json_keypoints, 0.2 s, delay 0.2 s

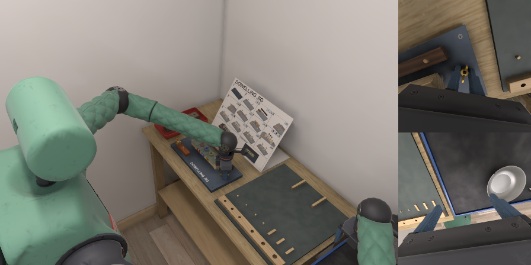R 811 -332 200, 0 0 -100, 0 -100 0, 110. L 752 282 32, 0 0 -100, -54 -84 0, 20. Camera 72 -575 1210, 41 65 -65, 85 -53 1
{"right": {"points": [810.9, -332.3, 319.6, 810.8, -267.4, 199.5, 810.7, -397.4, 199.7]}, "left": {"points": [751.8, 281.8, 152.0, 741.5, 265.2, 31.9, 762.9, 298.5, 32.0]}}

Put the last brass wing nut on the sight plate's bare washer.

{"right": {"points": [811.2, -332.3, 319.4, 811.0, -267.4, 199.3, 811.0, -397.4, 199.4]}, "left": {"points": [751.8, 281.4, 165.3, 744.7, 269.8, 45.3, 759.7, 293.2, 45.3]}}
